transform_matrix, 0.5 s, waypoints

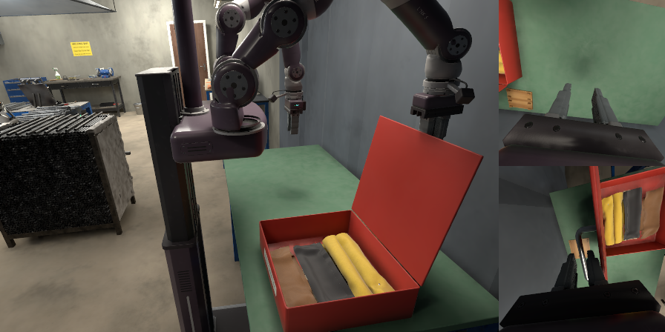R 525 -265 388, 5 1 -100, -100 -2 -5, 22. L 304 205 308, -1 1 -100, 0 100 1, 40. Base. Camera 18 -867 631, 9 91 -40, 99 -12 -4
right matrix: 0.023 -0.998 0.052 0.525 -1.000 -0.022 0.008 -0.265 -0.006 -0.052 -0.999 0.388; gripper: 0.022
left matrix: -1.000 0.004 -0.011 0.304 0.004 1.000 0.009 0.205 0.011 0.009 -1.000 0.308; gripper: 0.040
base: 0.000 0.000 0.000

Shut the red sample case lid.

right matrix: 0.022 -0.998 0.053 0.526 -1.000 -0.022 0.008 -0.264 -0.006 -0.053 -0.999 0.366
